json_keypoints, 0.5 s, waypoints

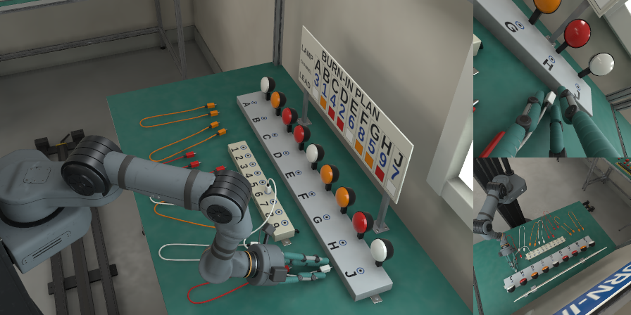R 541 -455 823, 81 -42 -42, 37 -19 91, 30. Base. Camera -146 -888 1945, 50 54 -68, 72 -69 -2
{"arm": {"points": [444.3, -404.9, 873.3, 531.8, -450.6, 800.7, 550.2, -459.9, 845.8]}, "base": [0.0, 0.0, 0.000]}

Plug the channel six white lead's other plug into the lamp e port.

{"arm": {"points": [446.6, -407.1, 869.4, 538.2, -454.8, 806.7, 548.6, -460.1, 832.1]}}
